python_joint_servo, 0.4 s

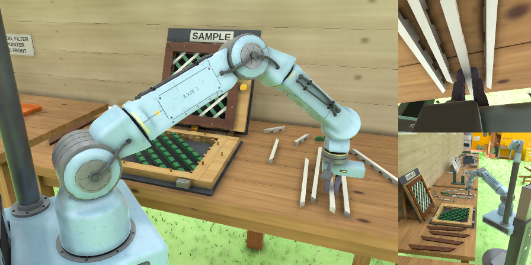R joints -1 59 -19 74 6 59 -80, 686 -99 37, 1 0 -100, 67 -75 1, 11. Torso joints 516. Base. Camera -24 -606 524, 45 81 -37, 87 -49 0
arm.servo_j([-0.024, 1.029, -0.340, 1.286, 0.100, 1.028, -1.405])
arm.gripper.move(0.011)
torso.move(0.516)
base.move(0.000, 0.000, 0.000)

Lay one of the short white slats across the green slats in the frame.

arm.servo_j([-0.216, 0.888, -0.403, 1.502, 0.166, 0.969, -1.219])
arm.gripper.move(0.000)
